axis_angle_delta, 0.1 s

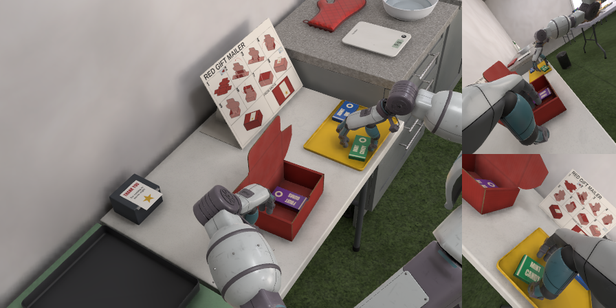R 544 -362 34, 2 -8 -100, 98 22 0, 65, tips 22 16 153, 30 100 154, 5 102 154. L 597 158 145, 1 -17 -98, -6 98 -17, 59, tips 21 -18 153, 30 -98 154, 6 -98 155. Base. Camera 22 942 1338, 46 -55 -69, -81 -58 -8

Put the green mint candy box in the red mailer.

right position: -0.1 0.0 -1.6; rotation: -0.38 -0.26 0.89 0.4; gripper: 6.5; thumb: -0.1 -0.1 0.0; index: 0.0 -0.1 0.0; middle: 0.0 -0.2 0.0
left position: 0.0 0.0 0.0; gripper: 6.0; thumb: 0.0 0.0 0.0; index: 0.0 0.0 0.0; middle: 0.0 0.0 0.0
base: 0.0 0.0 0.0
